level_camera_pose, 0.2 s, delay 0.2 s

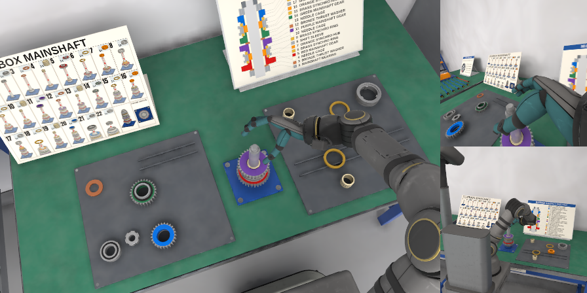R 43 783 359, -72 56 -41, -55 -10 83, 69, tips 13 -2 105, 17 79 106, 3 81 105. Base. Camera 983, -5 91 42, 100 5 0
R511696340428556459445490583069t500500500i500500500m500500500 B500500500

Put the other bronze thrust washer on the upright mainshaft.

R487688339430561462447493584057t500504500i500498500m500497500
